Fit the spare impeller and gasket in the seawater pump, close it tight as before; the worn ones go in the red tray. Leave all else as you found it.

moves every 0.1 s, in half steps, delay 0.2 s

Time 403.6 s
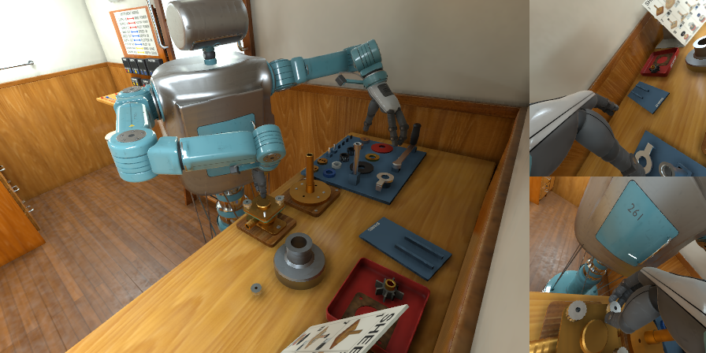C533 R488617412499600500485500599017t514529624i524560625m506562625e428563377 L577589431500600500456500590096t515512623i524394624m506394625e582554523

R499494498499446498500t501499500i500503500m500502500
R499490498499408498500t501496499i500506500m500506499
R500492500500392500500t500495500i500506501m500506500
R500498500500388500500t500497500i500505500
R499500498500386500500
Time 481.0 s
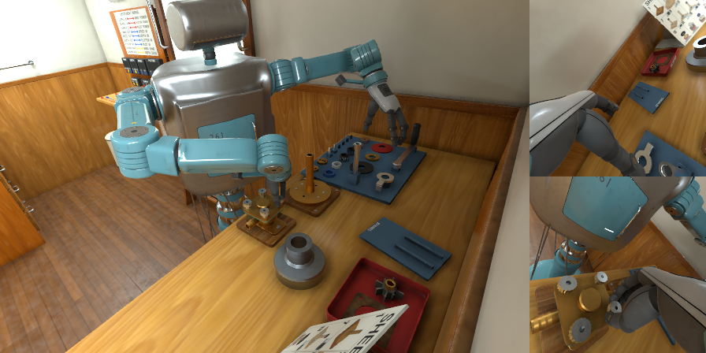C533 R500618402500600500518500598016t515531624i524560625m506563625e430562377 L577589431500600500456500590096t515512623i524394624m506394625e582554523

R502498499500558500500m499484492
R502498499500546500500i497487495m499483492
R504498499499520498500
hold
Rt506529488i498490496m500482491
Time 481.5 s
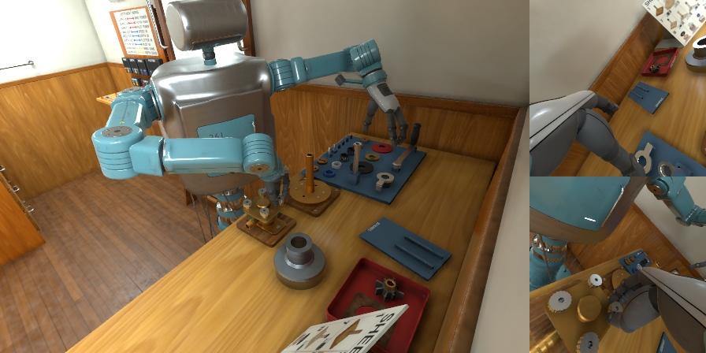C533 R500618402500600500545501589014t513531624i524558624m506563626e422560375 L577589431500600500456500590096t515512623i524394624m506394625e582554523

R506498498500506500500
R506498498500532500500
R506498498500556500500
R505498496501544497500
R505498496
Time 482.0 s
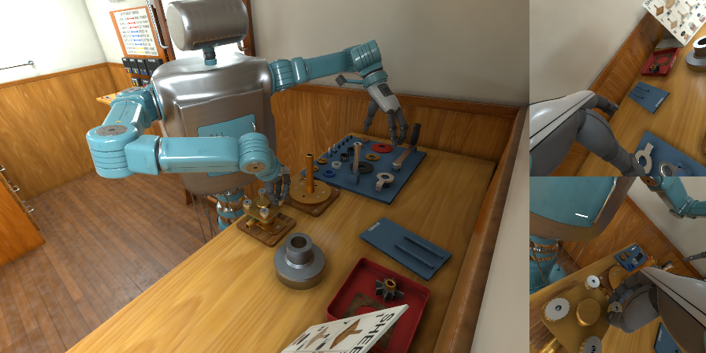C533 R500618402499600500563501578014t512531624i524557624m508564626e418557374 L577589431500600500456500590096t515512623i524394624m506394625e582554523

Rt509529488i497491497m497480491
hold
Rt507523492i498494498m498485494
Rt502508498i500497499m500495498
Rt499500500i501500499m501500500
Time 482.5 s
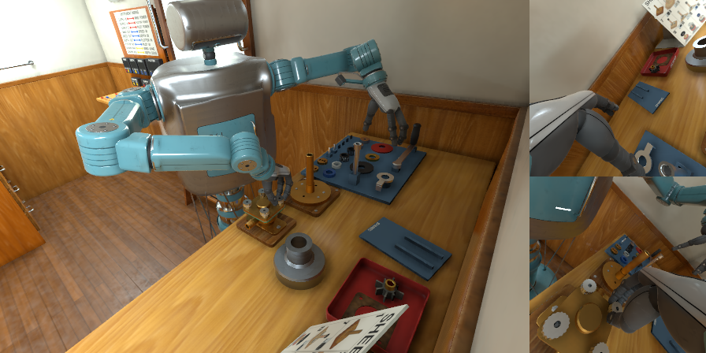C533 R500618402500600500568500573015t512531624i524558624m507564626e417557373 L577589431500600500456500590096t515512623i524394624m506394625e582554523

Rt499499500i500501500m501501500
Rt500499500i500502500m500502500
R503500497498502501500t500498500i500502500m500502500
R503500497t500495500i500506500m500505500
Rt502494500i500508500m499504499
Rt503496500i499509500
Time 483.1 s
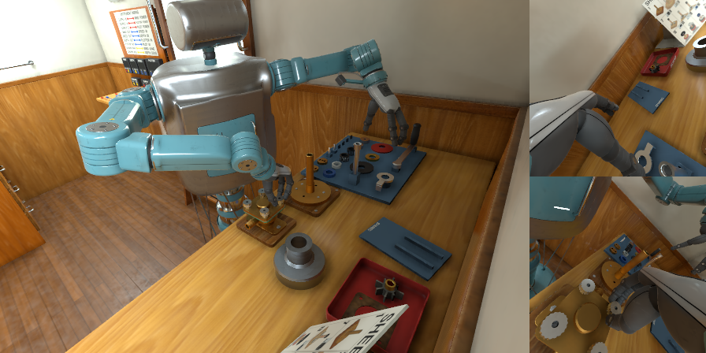C533 R500618402500600500569500573022t512528624i525562625m508567626e417556373 L577589431500600500456500590096t515512623i524394624m506394625e582554523

Rt503499500i499505501
Rm499500500
R500498500500494500500
R500496500500480500500
R500494500500446500500
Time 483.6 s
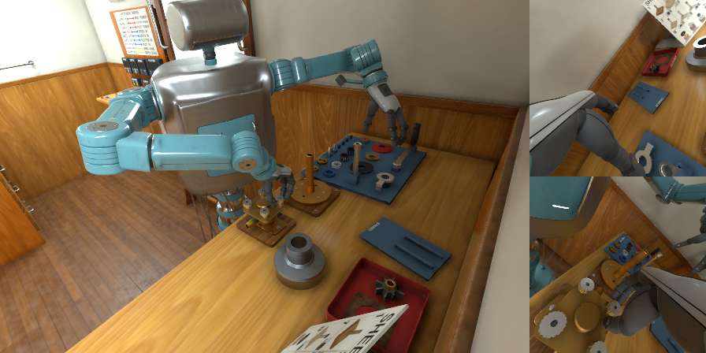C533 R501618402500600499568500573032t515523624i524570625m507571625e417556374 L577589431500600500456500590096t515512623i524394624m506394625e582554523

R500492500500410500500
R500496500500392500500
R501502502500392500500t500502500i500497500m500497500
R499506503501406502500t500505500i500494500m500495500
R500508500498426501500m500495500
